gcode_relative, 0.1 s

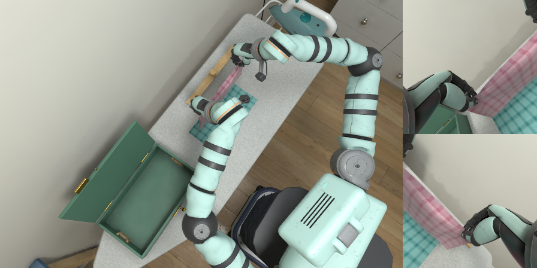R 580 -321 1050, 0 0 -100, 100 -3 0, 0, tips 13 34 103, 17 46 105, 3 46 104. L 586 -117 1049, 0 0 -100, -100 3 0, 0, tips 12 -34 103, 17 -45 105, 4 -44 104. Base. Camera 415 122 1921, 15 -20 -97, -83 -56 -1

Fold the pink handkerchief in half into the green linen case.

T1 G91 G1 X0.0 Y0.7 Z0.3
T2 G91 G1 X-0.1 Y0.5 Z0.1
M100 (base) 6.3 19.3 0.0
